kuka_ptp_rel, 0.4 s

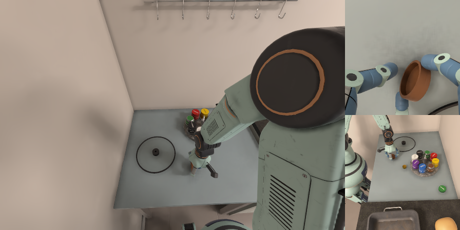R joints -13 20 139 -1 15 -74, 299 80 34, 0 2 -100, 3 100 2, 42, tips 0 -15 147, 31 17 148, -32 17 147. Torso joints 300. Base. Camera 50 207 692, 68 -2 -74, -3 -100 0

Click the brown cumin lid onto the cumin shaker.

PTP_REL {A1 -10.13, A2 2.69, A3 -4.14, A4 -28.83, A5 12.42, A6 36.77}
GRIP(26.6)
